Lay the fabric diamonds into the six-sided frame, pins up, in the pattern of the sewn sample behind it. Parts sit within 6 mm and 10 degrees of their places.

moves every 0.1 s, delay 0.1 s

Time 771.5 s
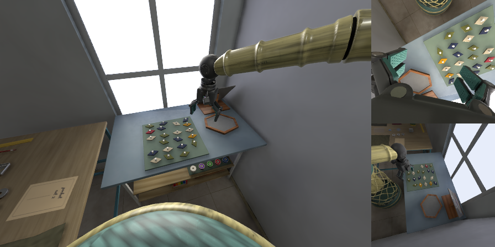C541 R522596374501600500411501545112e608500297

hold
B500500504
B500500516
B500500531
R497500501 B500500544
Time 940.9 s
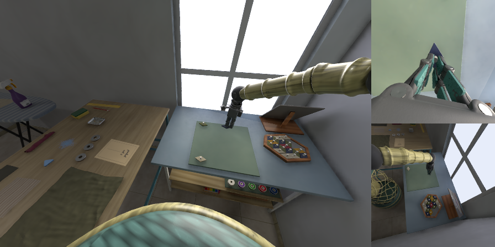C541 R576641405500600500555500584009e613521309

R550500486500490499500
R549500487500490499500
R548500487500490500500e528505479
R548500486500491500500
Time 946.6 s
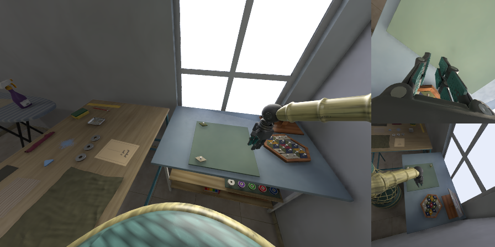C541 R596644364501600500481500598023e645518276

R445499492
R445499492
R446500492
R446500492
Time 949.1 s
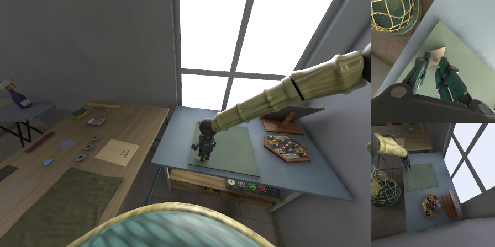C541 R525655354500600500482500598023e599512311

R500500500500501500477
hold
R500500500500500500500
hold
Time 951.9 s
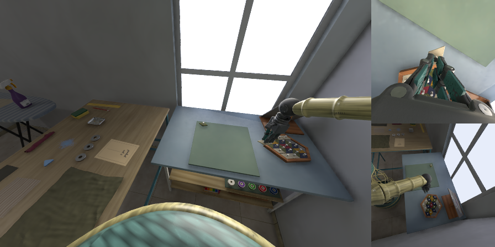C541 R625641374500600500498500600010e650523272

R550500511500503499500
R550500511e507512498
R551499510500502500500e505512501
R551500510500502500500
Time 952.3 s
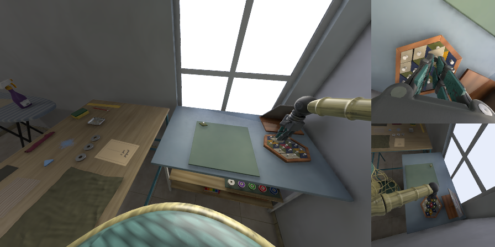C541 R648641378500600499501501600010e655530270

R551501511501502499500
R550504511501503499500
R547508510
R536514508500502499500
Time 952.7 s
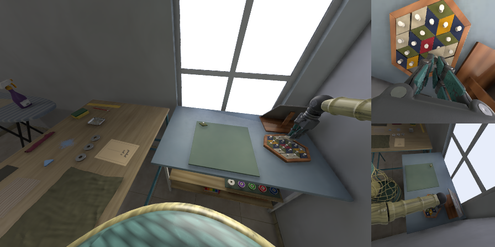C541 R671642383499600500505501600010e657538272

R523517505
R511514503501501499500
R503510501501501499500
R500505500
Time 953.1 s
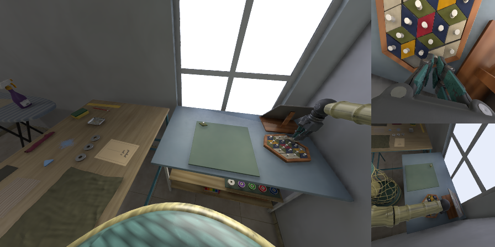C541 R680649385499600500507500600010e657546275

hold
hold
hold
hold
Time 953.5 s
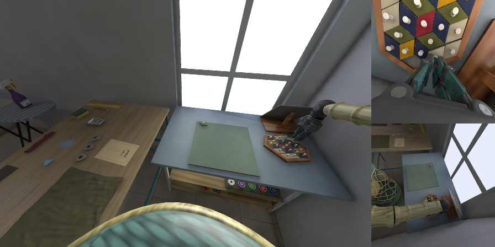C541 R680650385500600500507500600010e657547275

hold
R499499501
R498499501
hold
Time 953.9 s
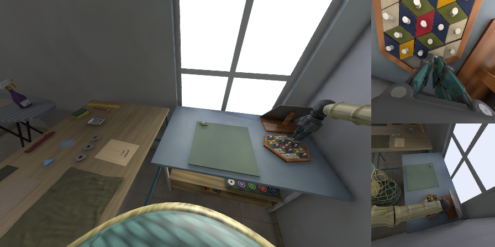C541 R680650385500600500507500600010e657547275

hold
hold
R500503500
R501507500
R500509500
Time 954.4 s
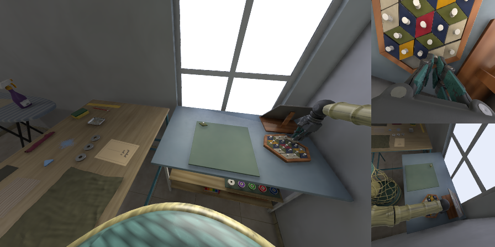C541 R680650385500600500507500600010e657547275

R500509501
R499506501
R499503501
hold
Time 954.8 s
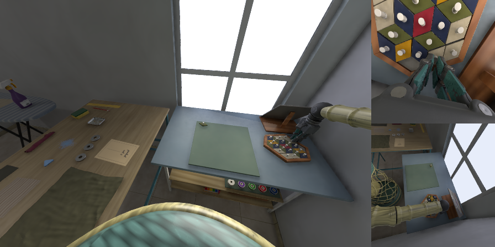C541 R680654385500600500507500600010e657549276

R500500500500500500513
hold
R499500500
hold
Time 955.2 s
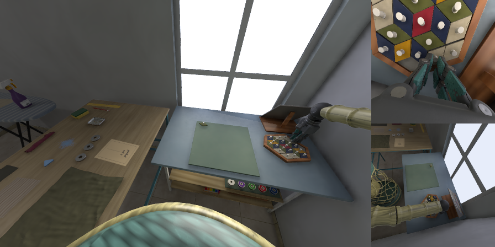C541 R680655385500600500507500600021e657550277

R499499500
R500493500
R498486500
R491479502500498500500
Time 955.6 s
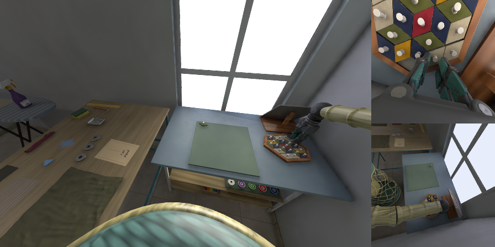C541 R680654385500600500507500600023e657549276

R481476504500495500500e495482500
R466480507500494500500
R454488510500493500500
R449495511499493500500
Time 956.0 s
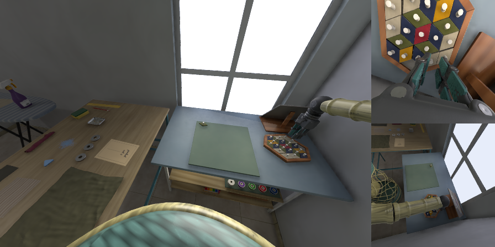C541 R672645387500600500501500600023e655542276

R449498512499493500500
R448499512500493500500
R448500512500493500500e485492516
R448500513500492500500e483492518
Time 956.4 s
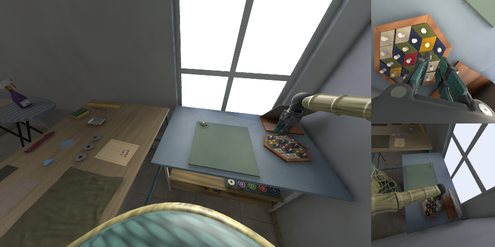C541 R649643392500600500490500600023e650538281

R448500514500492501500e483495519
R449499514500493501500
R449500514500493500500
R449500515500493500500
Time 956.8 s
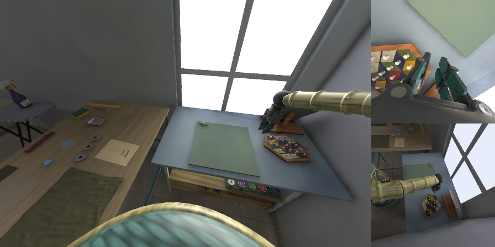C541 R627644398500600500479500598023e643535290

R450499516500493500500
R450499516500493500500e476499522
R450500517500493501500e474501523
R450500517500493501500e474502522
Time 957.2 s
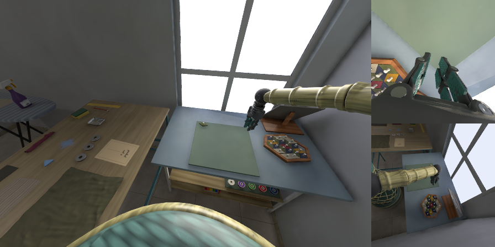C541 R604644405501600500468501595023e633535300

R450499517501493500500e473503523
R450499518501492500500e472504522
R450500518500492500500e470507523
R451500519500493500500e469507522
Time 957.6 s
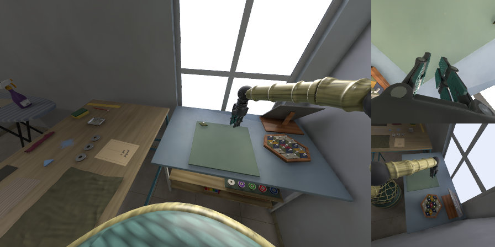C541 R582643413500600500458500591023e620536310

R451500520500493500500e467508522
R451499520501493500500e466508521
R450500521501493500500e465511520
R451502521500493500500e463515520
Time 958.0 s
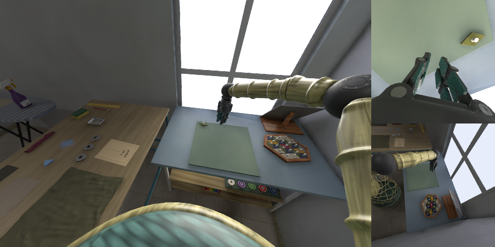C541 R560644422500600500448501585023e606540320

R454504520500493500500e463516519
R462508517501493501500e469515515
R473512512501494500500e477515511
R486512507501496500500e487512507
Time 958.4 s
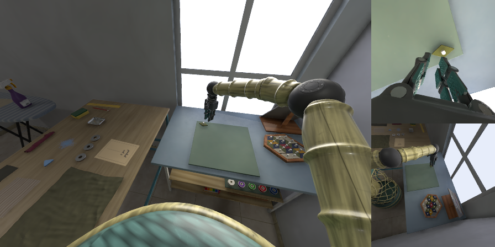C541 R540645431500600499439501579023e590547329

R493510503
R498505501500499500500
R499501499500499500500
R500500499
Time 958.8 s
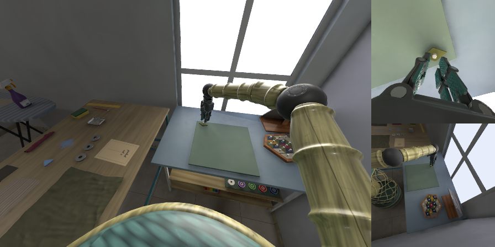C541 R536650433500600500436501577023e585551331

hold
R501500500
hold
R501500500
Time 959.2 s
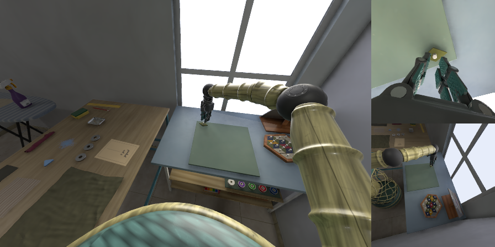C541 R536650433500600500435500576023e586551331

R502500499
hold
hold
hold
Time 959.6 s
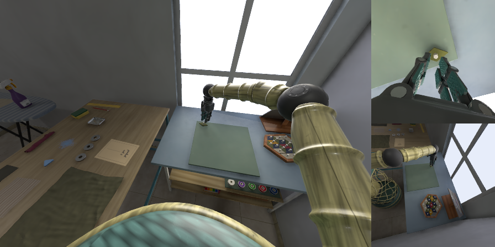C541 R537650433500600500435500576023e586551331

R499505501
R498510501
R498513500
R499512500
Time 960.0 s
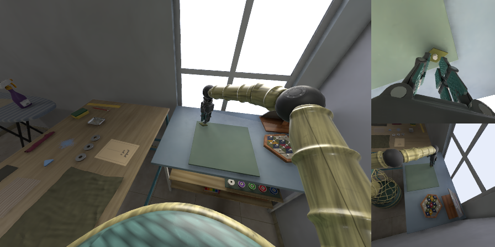C541 R536653433500600500435500576023e586552331

R500507499
R500503500
hold
hold
